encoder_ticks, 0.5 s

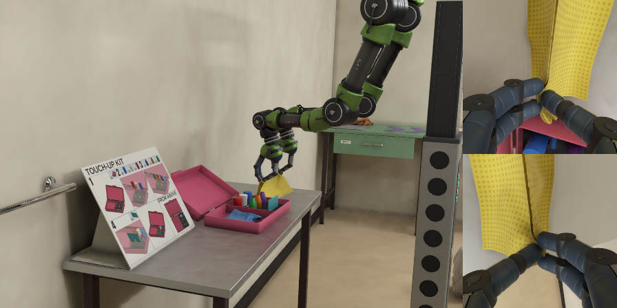R joints -14 16 71 6 -109 14, 542 -107 942, 28 0 -96, 96 0 28, 0, tips 0 -7 145, 12 6 146, -12 4 146. L joints -17 16 70 7 -107 18, 543 80 942, 31 0 -95, -95 0 -31, 0, tips 0 9 144, 12 -5 146, -12 -4 146. Torso joints 844. Base. Camera -263 2126 1418, 41 -89 -17, -91 -42 2
1893,2228,2851,2115,806,2212,0,0,-7,145,12,6,146,-12,4,146,1855,2231,2847,2124,828,2250,0,0,9,144,12,-5,146,-12,-4,146,844,0,0,2048

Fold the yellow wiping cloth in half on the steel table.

1875,2132,3042,2081,849,2226,0,0,19,129,12,-15,136,-12,-15,136,1835,2134,3037,2083,871,2265,0,0,-14,131,12,15,136,-12,14,136,844,0,0,2048
